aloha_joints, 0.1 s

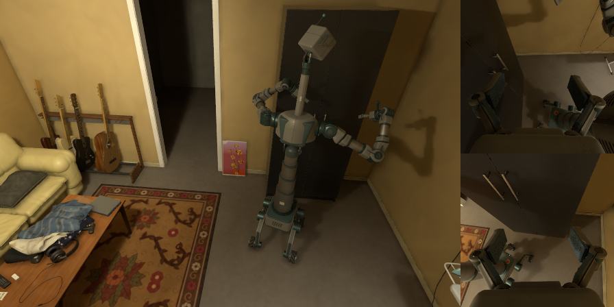R joints -13 65 61 116 -74 89 -9, 363 -467 794, 67 47 -58, 49 -86 -15, 96. L joints 88 32 -38 134 -86 77 29, 301 -19 900, 24 -82 -52, -97 -26 -5, 96. Torso joints 429. Base. Camera -1664 -197 1660, 76 33 -57, 40 -92 0
[1.531, 0.558, -0.663, 2.340, -1.500, 1.344, 0.513, 1.00, -0.232, 1.128, 1.062, 2.020, -1.290, 1.557, -0.157, 1.00, 0.429, 0.000, 0.000, 0.000]

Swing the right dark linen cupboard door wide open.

[1.524, 0.569, -0.654, 2.342, -1.490, 1.342, 0.504, 1.00, -0.231, 1.131, 1.061, 2.030, -1.292, 1.552, -0.147, 1.00, 0.429, -0.007, -0.047, 0.087]
